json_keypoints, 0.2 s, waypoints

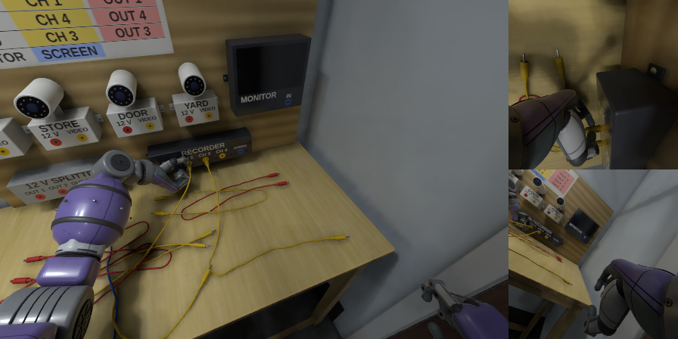R 287 -300 81, 57 5 -82, 82 7 57, 18, tips 17 24 106, 17 70 108, 6 43 75, -10 40 66. L 679 198 69, 74 -67 -6, 12 5 99, 3, tips 14 -34 106, 18 -58 109, 7 -45 63, -10 -44 56. Base. Head 0 43. Camera 178 0 514, 74 0 -68, 0 -100 0
{"right": {"points": [218.4, -306.6, 179.3, 271.4, -301.5, 70.1, 302.1, -298.9, 91.6], "thumb": [16.6, 24.2, 106.4], "index": [16.8, 70.2, 107.8], "middle": [6.1, 43.4, 74.6], "ring": [-10.2, 40.2, 66.0]}, "left": {"points": [590.2, 277.6, 75.8, 680.8, 198.1, 79.8, 678.0, 197.1, 57.4], "thumb": [13.7, -33.8, 105.9], "index": [18.4, -57.8, 109.3], "middle": [6.6, -45.1, 62.5], "ring": [-9.8, -43.6, 55.6]}, "base": [0.0, 0.0, 0.000], "head": [-0.001, 0.742]}

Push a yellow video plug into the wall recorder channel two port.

{"right": {"points": [218.2, -306.6, 179.3, 271.2, -301.5, 70.1, 302.0, -298.8, 91.7], "thumb": [16.6, 23.3, 105.7], "index": [16.2, 70.3, 107.8], "middle": [6.0, 43.9, 74.5], "ring": [-10.2, 39.5, 66.1]}, "left": {"points": [569.5, 286.8, 79.7, 660.3, 207.5, 86.1, 657.0, 206.2, 58.8], "thumb": [14.1, -28.3, 106.4], "index": [18.0, -63.6, 108.8], "middle": [6.6, -44.6, 64.5], "ring": [-9.8, -42.6, 57.6]}, "base": [-0.1, -0.2, 0.000]}
